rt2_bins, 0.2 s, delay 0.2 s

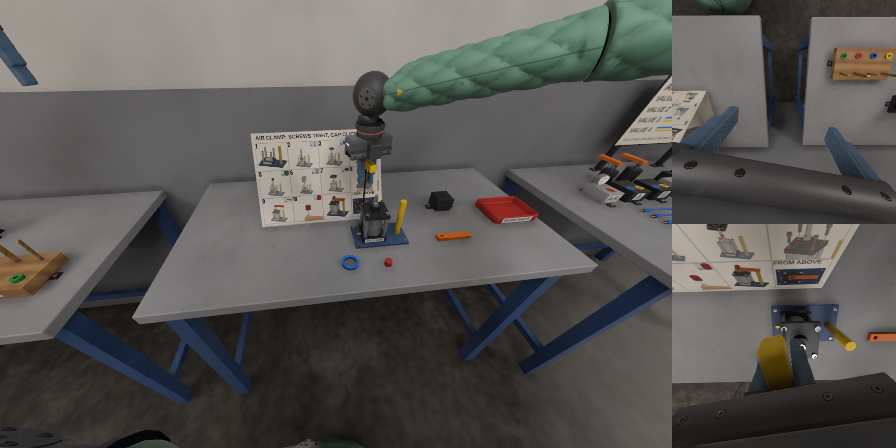R 708 -12 196, 1 -1 -100, 43 -90 1, 17. L 546 656 448, 0 0 -100, 0 100 0, 110. Base. Camera 144 14 508, 76 8 -65, 10 -99 0

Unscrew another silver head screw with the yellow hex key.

0 127 129 128 128 127 216 255 128 128 128 128 128 128 0 128 128 128
